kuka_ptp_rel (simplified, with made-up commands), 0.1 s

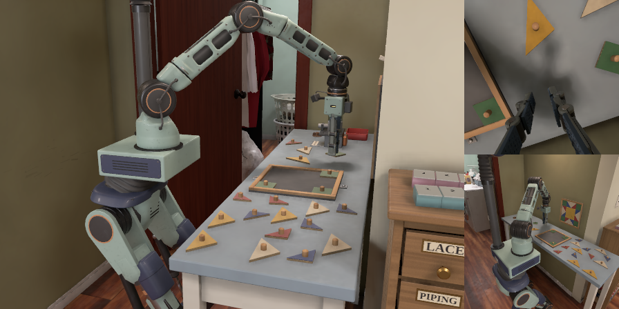R joints -35 45 -2 76 2 60 39, 525 328 65, -1 0 -100, 12 99 0, 28. Torso joints 337. Base. Camera 668 -1214 461, -30 92 -27, 95 31 0

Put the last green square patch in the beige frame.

PTP_REL {A1 -1.62, A2 2.18, A3 0.11, A4 -4.16, A5 -0.16, A6 2.08, A7 1.60}
